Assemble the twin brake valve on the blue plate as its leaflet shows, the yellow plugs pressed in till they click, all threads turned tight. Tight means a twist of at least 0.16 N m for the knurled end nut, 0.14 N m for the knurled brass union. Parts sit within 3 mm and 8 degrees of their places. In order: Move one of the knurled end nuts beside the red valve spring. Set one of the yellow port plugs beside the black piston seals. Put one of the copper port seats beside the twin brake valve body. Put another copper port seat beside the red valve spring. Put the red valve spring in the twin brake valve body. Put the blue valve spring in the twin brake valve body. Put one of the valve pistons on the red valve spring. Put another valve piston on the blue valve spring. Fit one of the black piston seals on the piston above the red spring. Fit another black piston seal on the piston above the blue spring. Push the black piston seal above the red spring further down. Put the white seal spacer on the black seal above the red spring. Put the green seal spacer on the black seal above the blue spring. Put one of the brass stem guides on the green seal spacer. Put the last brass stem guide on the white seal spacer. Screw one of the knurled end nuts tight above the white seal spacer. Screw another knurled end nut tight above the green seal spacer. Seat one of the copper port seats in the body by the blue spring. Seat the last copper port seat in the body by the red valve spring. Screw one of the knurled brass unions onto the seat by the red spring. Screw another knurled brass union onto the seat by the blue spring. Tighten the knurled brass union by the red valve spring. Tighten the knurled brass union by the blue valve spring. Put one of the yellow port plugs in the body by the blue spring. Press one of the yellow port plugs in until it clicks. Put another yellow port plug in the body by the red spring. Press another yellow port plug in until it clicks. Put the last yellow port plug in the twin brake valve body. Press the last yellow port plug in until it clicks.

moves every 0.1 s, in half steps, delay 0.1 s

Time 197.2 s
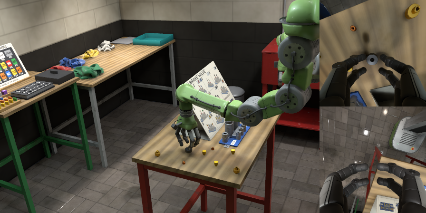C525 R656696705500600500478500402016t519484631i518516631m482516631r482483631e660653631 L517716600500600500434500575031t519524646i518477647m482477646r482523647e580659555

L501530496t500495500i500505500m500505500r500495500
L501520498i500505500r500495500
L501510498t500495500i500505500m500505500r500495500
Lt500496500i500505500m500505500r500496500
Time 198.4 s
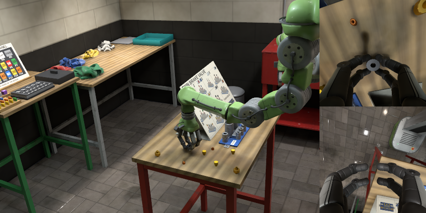C525 R656696705500600500478500402016t519484631i518516631m482516631r482483631e660653631 L520719602500600500428500569010t519513645i518488645m482489644r482513645e582660555

L580448556501444498500
L581450559501442498500
L582450557501442498500
L582450557501440498500
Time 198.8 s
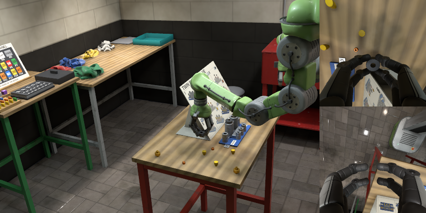C525 R656696705500600500478500402016t519484631i518516631m482516631r482483631e660653631 L537708614499600500407499536010t519513645i518488645m482488645r482513645e588660558

L582450557501440498500
L580450556499442497500
L581448559501442498500
L581450559501442498500
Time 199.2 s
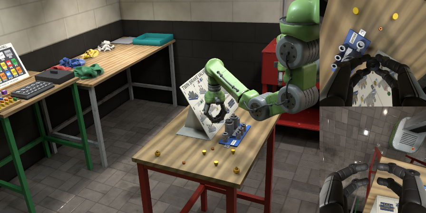C525 R656696705500600500478500402016t519484631i518516631m482516631r482483631e660653631 L554697626500600500400500492010t519513645i518488645m482488645r482513645e593658563

L580456556501442498500
L577466553501444498500
L564494542500454500500
L545522529500468500500
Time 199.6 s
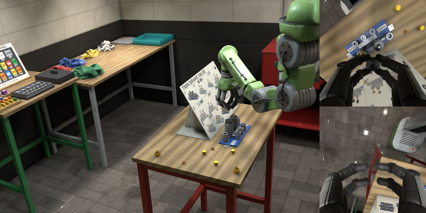C525 R656696705500600500478500402016t519484631i518516631m482516631r482483631e660653631 L571688638500600500413500451010t519513645i518488645m482488645r482513645e597654571

L525532513501484498500
L508528503501494498500
L501516496
hold
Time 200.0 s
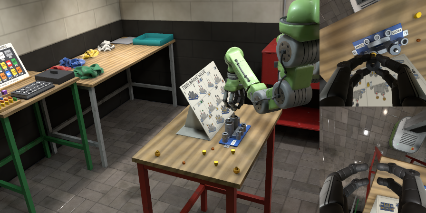C525 R656696706500600500478500402016t519484631i518516631m482516631r482483631e660653631 L578694643500600499421500438010t519513645i518488645m482488645r482513645e599658574

L501498496
Le503464486
Le505464487
hold
hold
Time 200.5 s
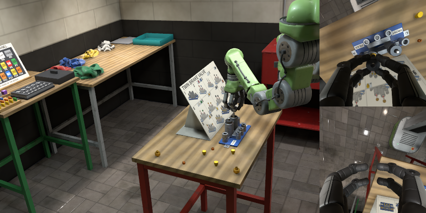C525 R656696705500600500478500402016t519484631i518516631m482516631r482483631e660653631 L578695643500600500421500438010t519513645i518488645m482488645r482513645e599659574

L501510498
L501520498
L501526498
L501526498
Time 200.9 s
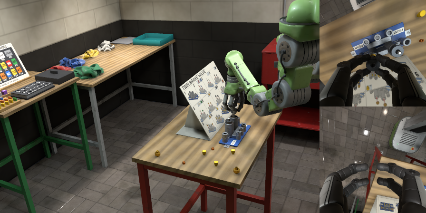C525 R656696705500600500478500402016t519484631i518516631m482516631r482483631e660653631 L578698643500600500421500438010t519513645i518488645m482488645r482513645e599660573

L501522496
L501514496502508501500
L501506498502548501500
L501502496500590500500
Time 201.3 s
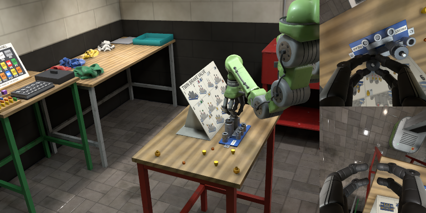C525 R656696705500600500478500402016t519484631i518516631m482516631r482483631e660653631 L578702643500600500417500444010t519513645i518488645m482489644r482512645e599663572

L501498496500612500500
L501498498502616501500
L501498498502616501500
L499496497500618500500
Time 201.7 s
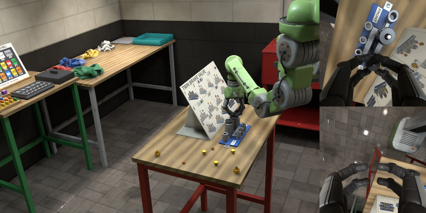C525 R656696705500600500478500402016t519484631i518516631m482516631r482483631e660653631 L578703643500600500402500522010t520513645i518487645m482489644r482512645e600661572

L499498497500618500500
L500498500502616501500
L501498498502616501500
L501498498502618501500t498494498i501514494m501510496r501488495
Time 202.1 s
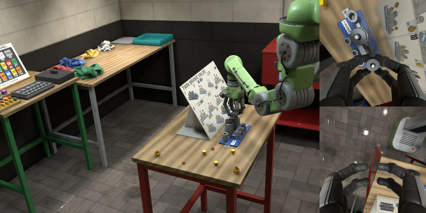C525 R656696705500600500478500402016t519484631i518516631m482516631r482483631e660653631 L578703643500600500453500588009t520512645i518487645m482489645r482512645e600658571

L500498500499618502500
L500498500499616502500t498495497i501513494m501509496r501488495
L500498500502616501500i501513494m501510495r501489495
L500498500503618499500t499495498i501512495m501509496r501490496
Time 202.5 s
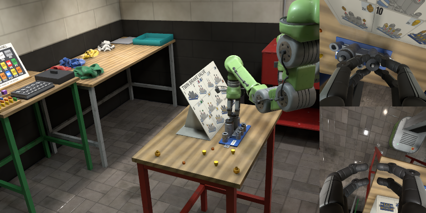C525 R656696705500600500478500402016t519484631i518516631m482516631r482483631e660653631 L578703643500600500538500593010t519512645i518487645m482488645r482512645e600655571

L500496500500618500500t499494498i501515494m501511496r501488495
L500498500500616500500i501515493m501512495r501488494
L500498500502616501500i501515493m501512495r501487494
L500498500502610501500i501515493m501512495r501487494
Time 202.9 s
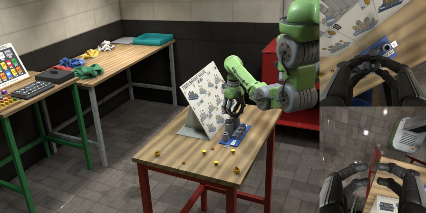C525 R656696705500600500478500402016t519484631i518516631m482516631r482483631e660653631 L577703643500600500595500531010t519513645i518487645m482488645r482512645e600652570

L502496501502570501500i501514494m501511495r501487494
hold
L502496501500504500500
hold
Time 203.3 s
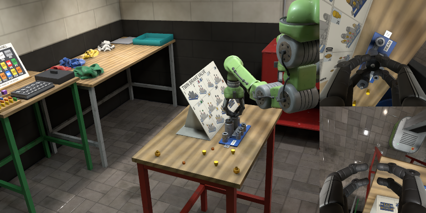C525 R656696705500600500478500402016t519484631i518516631m482516631r482483631e660653631 L577703643500600500599500489010t519513645i518488645m482489644r482512645e600650569

hold
L501498498500500500500
hold
hold
hold
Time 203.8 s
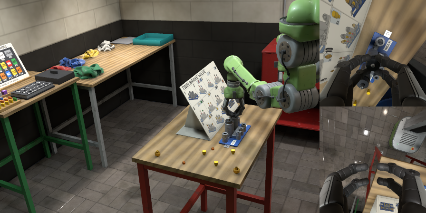C525 R656696705500600500478500402016t519484631i518516631m482516631r482483631e660653631 L577703643500600500599500489010t519513645i518488645m482489644r482512645e600650569

hold
L501498498500500500500
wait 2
Li501513494m501510496r501488495
L501498498500496500500t500497499i500507498m500505499r500494498
L502498501502492501500t500501500i500500501m500500501r500500501
L502498501502490501500i500499500m500499500r500501500
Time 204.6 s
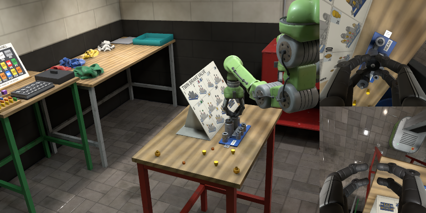C525 R656696705500600500478500402016t519484631i518516631m482516631r482483631e660653631 L577703643500600500600500490011t519514645i518487645m482488645r482513645e600650570

L502498501500484500500t500501499i500499499m500499499r500501499
L502498501500448500500t500502500i500498499m500498499r500502499
L503498499500410500500t500503500i500498500m500497500r500503500
L503498499500390500500i500498500
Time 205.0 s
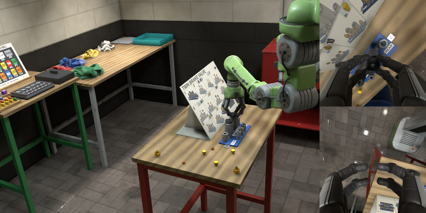C525 R656696705500600500478500402016t519484631i518516631m482516631r482483631e660653631 L577703643500600500598500518016t519516645i518485645m482485645r482515645e600651570

L501498498500386500500r500502500
L501498496500386500500m500500499
L501498496500384500500t500499500m500501499r500500499
L501500496500384500500r500499500
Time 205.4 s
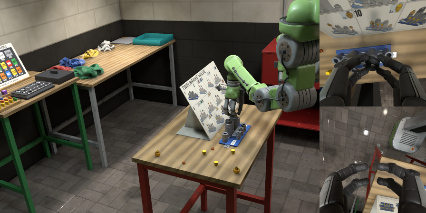C525 R656696705500600500478500402016t519484631i518516631m482516631r482483631e660653631 L577702643500600500552500586019t519518645i518483645m482483645r482517645e600654570

L501500498500386500500m500501500
L501498498500386500500t500501500i500499500m500500501r500501500
L501498498500386500500r500501500
L501500498500386500500
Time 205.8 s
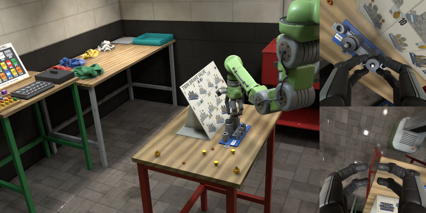C525 R656696705500600500478500402016t519484631i518516631m482516631r482483631e660653631 L577703643500600500469500595019t519517645i518483645m482483645r482517645e600657571

L501500496500386500500
L499498496500386500500
L501498498500386500500t500501501m500499501r500501501
L501500498500386500500i500499501m500498501r500502501
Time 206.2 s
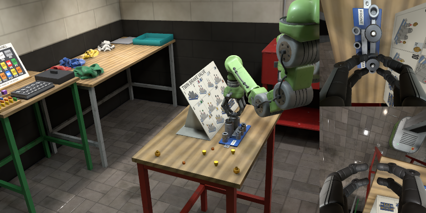C525 R656696705500600500478500402016t519484631i518516631m482516631r482483631e660653631 L577703643500600500408500540020t519518645i518482645m482483645r482517645e600660571

L501498498500386500500t499502501i500498501m500498501r500502501
L501498498500386500500m500498501r500502501
L501498496501386498500m500498500
L501500496501386498500i500499500
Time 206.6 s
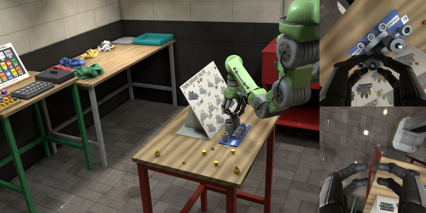C525 R656696705500600500478500402016t519484631i518516631m482516631r482483631e660653631 L577703643500600500410500457024t518520646i518481646m482481647r482519646e599662572

L501500496500386500500m500499500
L501498498500386500500
L501498498500386500500
L499498497500386500500
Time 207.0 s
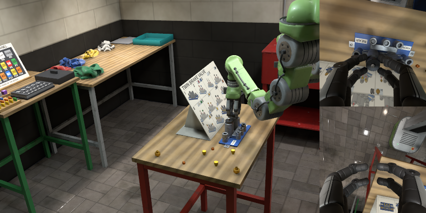C525 R656696705500600500478500402016t519484631i518516631m482516631r482483631e660653631 L577703643500600500473500404024t518520646i518480646m482480647r482520647e599664572

L501498498500386500500t500498500i500502500m500503500r500497500
L501498496500386500500t500495500i500504500m500505500r500495500
L501498496500394500500m500505500r500495500
L501500496500436500500t500496500i500504500
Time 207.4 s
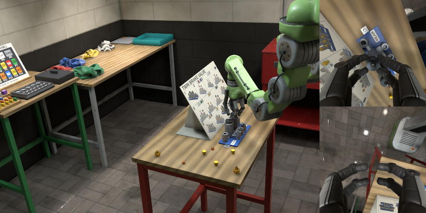C525 R656696705500600500478500402016t519484631i518516631m482516631r482483631e660653631 L577703643500600500554500416019t518517646i518482646m482483647r482517647e599666573

L501498498502490501500t500497499i500505499m500505498r500495498
L501498498502548501500t500493497i500510497m500511496r500489496
L501498498500592500500t500490495i500513494m500515493r500485493
L501498498500612500500m500513495r500485494
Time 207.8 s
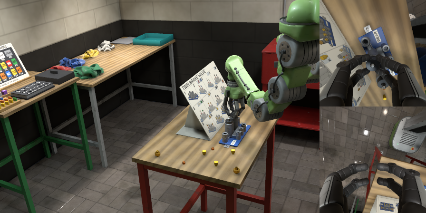C525 R656696705500600500478500402016t519484631i518516631m482516631r482483631e660653631 L577703643500600500548500412011t518514646i518487646m482487646r482514646e599666573

L501498498500616500500t500490496i500513494m500514494r500484493
L501496498500614500500
L501496498500614500500
L501496498500616500500m500514494
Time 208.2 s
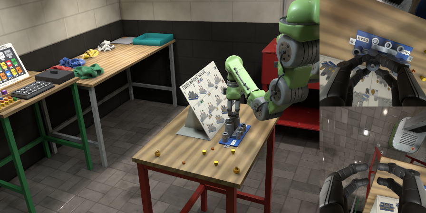C525 R656696705500600500478500402016t519484631i518516631m482516631r482483631e660653631 L577703643500600500466500406009t519512645i518488645m482488645r482513645e599665573

L501498498502616501500
L501498498502614501500
L501496498500614500500
L501496498500614500500
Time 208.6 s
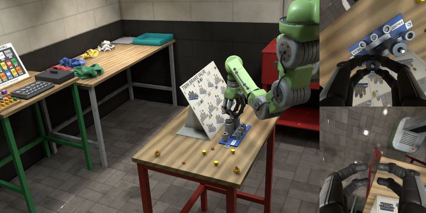C525 R656696705500600500478500402016t519484631i518516631m482516631r482483631e660653631 L577703643500600500407500464009t519512645i518488645m482488645r482512645e599663572

L501498498500616500500
L501498498500616500500
L501496498502614501500
L501496498502614501500
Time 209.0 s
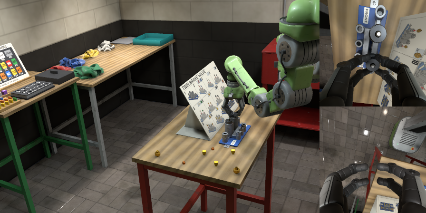C525 R656696705500600500478500402016t519484631i518516631m482516631r482483631e660653631 L577703643500600500412500547009t519512645i518487645m482488645r482512645e599660572

L501496498500614500500
L501498498500616500500t499493497i500512495m500513495r500486494
L501498498502616501500
L501496498502614501500
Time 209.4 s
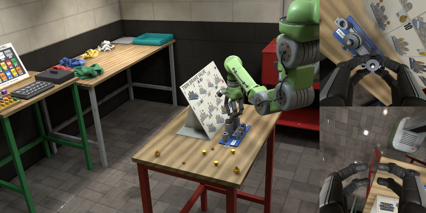C525 R656696705500600500478500402016t519484631i518516631m482516631r482483631e660653631 L577703643500600500478500597009t519512645i518487645m482488645r482512645e600658571

L501498498502614501500i500511495m500512494r500487494
L501498498502614501500r500488495
L501496498500616500500m500512495
L501496498500616500500i500512495m500513495r500487494
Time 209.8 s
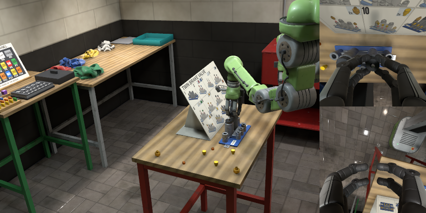C525 R656696705500600500478500402016t519484631i518516631m482516631r482483631e660653631 L577703643500600500558500581009t519512645i518487645m482488645r482512645e600655570

L501498498502614501500t500492497i500513495m500514494r500486494
L501496498502614501500
L501496498500606500500
L501498498500568500500i500512495m500513494
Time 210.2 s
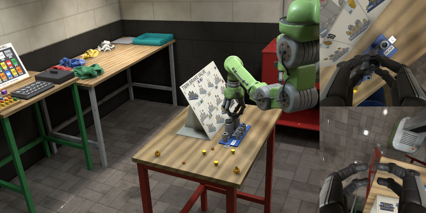C525 R656696705500600500478500402016t519484631i518516631m482516631r482483631e660653631 L577703643500600500599500510009t519512645i518487645m482488645r482512645e600652569

Lt499494497i500511496m500512495r500488495
Lt499495497i500509496m500510495r500489495
Lt499495498m500510496r500490496
Li500508497m500509497
L501496498500498500500t500498499i500505498m500505498r500494497
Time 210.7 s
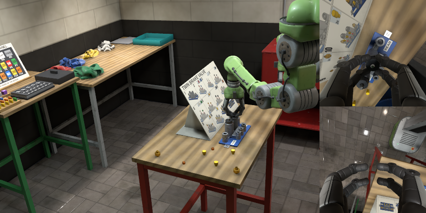C525 R656696705500600500478500402016t519484631i518516631m482516631r482483631e660653631 L577703643500600500599500490009t519512645i518487645m482488645r482512645e600650569

L501496498500496500500t500504500i500498500m500498500r500502500
L501498498502494501500t500507501i500493501m500493501r500507501
L501498498502484501500t499507501i500493501m500492501r500508501
L501496498500448500500i500494502m500493501r500507501
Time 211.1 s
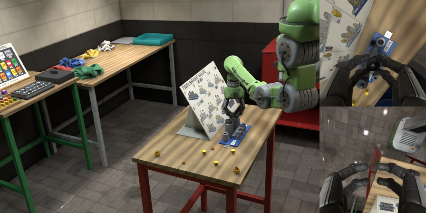C525 R656696705500600500478500402016t519484631i518516631m482516631r482483631e660653631 L577703643500600500600500493016t519516646i518485645m482485646r482515646e600651569

L501496496498410499500i500497501m500497501
L501498498500390500500r500501500
L501500496500386500500m500501500r500499500
L501500496500384500500
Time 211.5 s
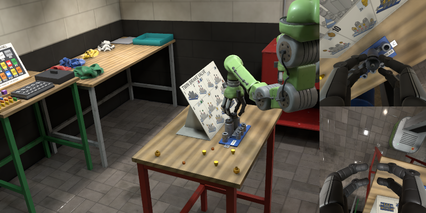C525 R656696705500600500478500402016t519484631i518516631m482516631r482483631e660653631 L577703643500600500588500548026t518521646i518479647m482479647r482522647e600653570

L499498496500384500500
L501498496500386500500
L501498498500386500500
L501498498500386500500
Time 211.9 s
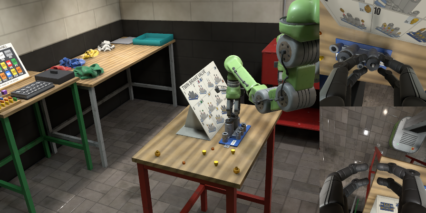C525 R656696705500600500478500402016t519484631i518516631m482516631r482483631e660653631 L577703643500600500521500598026t518521646i518479647m482479647r482521647e600656570

L501500496500386500500
L501500498500386500500
L501500498500386500500
L501498498500386500500
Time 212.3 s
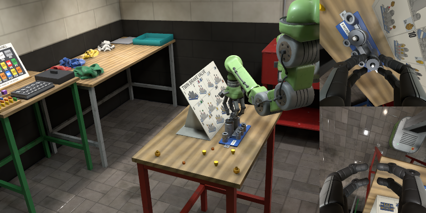C525 R656696705500600500478500402016t519484631i518516631m482516631r482483631e660653631 L577703643500600500441500581026t518521646i518479647m482479647r482521647e600659571

L501498496500386500500
L501498496500386500500
L501500496500384500500
L501498498500384500500
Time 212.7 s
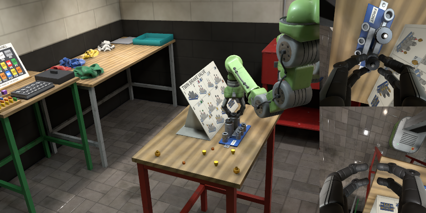C525 R656696705500600500478500402016t519484631i518516631m482516631r482483631e660653631 L577703643500600500400500509026t518521646i518479647m482479647r482521647e600661572

L501498498501386498500
L501498498501386498500
L501500498500386500500
L501498498500386500500
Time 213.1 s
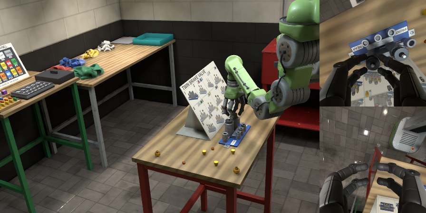C525 R656696705500600500478500402016t519484631i518516631m482516631r482483631e660653631 L577703643500600500428500430026t518521646i518479647m482479647r482521647e599664572

L501498496500386500500
L501500496500386500500
L501498498500386500500t500498500i500503500m500503500r500497500
L501498498500384500500t500495500i500506500m500505500r500495500
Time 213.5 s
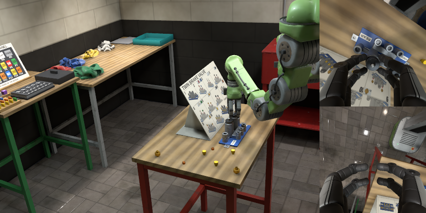C525 R656696705500600500478500402016t519484631i518516631m482516631r482483631e660653631 L577703643500600500505500400026t518521646i518479647m482479647r482521647e599665573

L499498497500394500500m500505500r500495500
L501500496500436500500t500496500i500504500m500504500r500496500
L501498496502490501500t500497499i500506498m500506498r500494498
L501498496502548501500t500492497i500511495m500512495r500489495
